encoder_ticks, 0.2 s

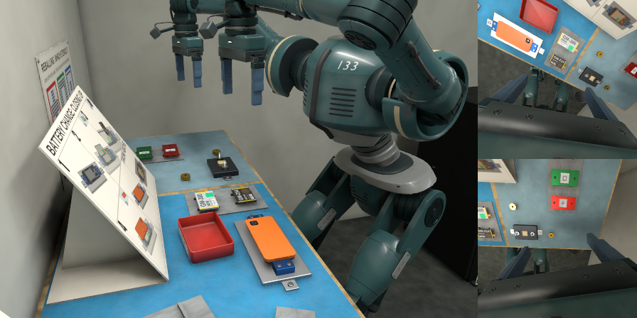R joints 1 118 19 117 124 -93 33, 328 -352 233, 0 0 -100, 0 -100 0, 110. L joints 122 14 -87 96 -57 96 -95, 352 -11 261, 0 0 -100, 0 -100 0, 110. Torso joints 245. Base. Camera 755 670 442, -46 -80 -39, -86 50 -1
2057,3395,2267,3378,3460,989,2418,110,3441,2203,1053,3137,1395,3145,963,110,245,0,0,2048

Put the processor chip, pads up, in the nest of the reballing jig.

2057,3399,2271,3372,3466,984,2416,110,3445,2202,1055,3130,1398,3150,960,110,231,0,0,2048
